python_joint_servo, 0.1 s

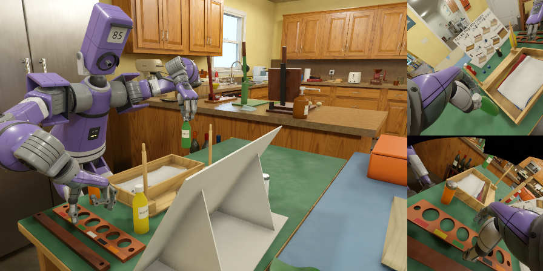R joints 107 50 -65 56 111 -92 -85, 572 -321 51, 0 0 -100, 0 100 0, 76, tips 15 1 124, 23 92 125, 6 92 125, -10 40 66. L joints 144 63 -87 129 83 -78 52, 465 164 215, -1 0 -100, -96 28 1, 12, tips 15 -34 124, 24 -62 126, 6 -61 125, -10 -42 57. Torso joints 323. Base. Camera 1182 -631 424, -60 76 -26, 78 62 1
right.servo_j([1.867, 0.870, -1.137, 0.979, 1.944, -1.597, -1.481])
right.gripper.move(0.076)
right.move_thumb(0.015, 0.001, 0.124)
right.move_index(0.023, 0.092, 0.125)
right.move_middle(0.006, 0.092, 0.125)
right.move_ring(-0.010, 0.040, 0.066)
left.servo_j([2.521, 1.098, -1.516, 2.244, 1.448, -1.357, 0.908])
left.gripper.move(0.012)
left.move_thumb(0.015, -0.034, 0.124)
left.move_index(0.024, -0.062, 0.126)
left.move_middle(0.006, -0.061, 0.125)
left.move_ring(-0.010, -0.042, 0.057)
torso.move(0.323)
base.move(0.000, 0.000, 0.000)

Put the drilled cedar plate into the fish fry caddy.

right.servo_j([1.852, 0.867, -1.135, 0.975, 1.941, -1.586, -1.490])
right.move_thumb(0.015, 0.002, 0.125)
right.move_index(0.023, 0.093, 0.125)
right.move_middle(0.006, 0.093, 0.125)
right.move_ring(-0.010, 0.040, 0.065)
left.servo_j([2.511, 1.154, -1.512, 2.247, 1.447, -1.352, 0.867])
left.gripper.move(0.000)
left.move_thumb(0.017, -0.055, 0.117)
left.move_index(0.022, -0.050, 0.122)
left.move_middle(0.005, -0.051, 0.121)
